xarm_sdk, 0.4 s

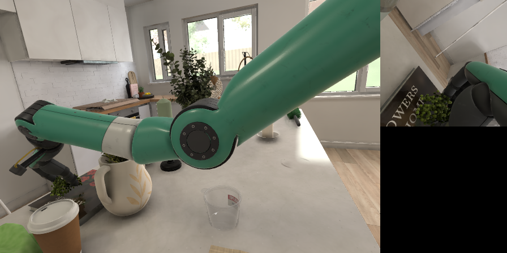R 900 -26 68, -1 -47 -88, 100 -3 0, 34, tips 22 28 153, 29 81 154, 6 85 155. Camera 303 341 357, 39 -89 -25, -92 -38 -8
arm.set_servo_cartesian([900.2, -25.6, 67.7, 180.0, 27.9, 88.3])
arm.set_gripper_position(244)
arm.move_thumb(21.5, 28.2, 153.2)
arm.move_index(29.0, 81.0, 154.1)
arm.move_middle(5.6, 84.6, 154.5)

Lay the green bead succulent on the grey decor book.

arm.set_servo_cartesian([900.5, -25.7, 46.7, 179.9, 27.9, 88.4])
arm.set_gripper_position(138)
arm.move_thumb(21.7, 42.2, 150.2)
arm.move_index(29.3, 75.7, 153.1)
arm.move_middle(6.0, 77.5, 152.6)
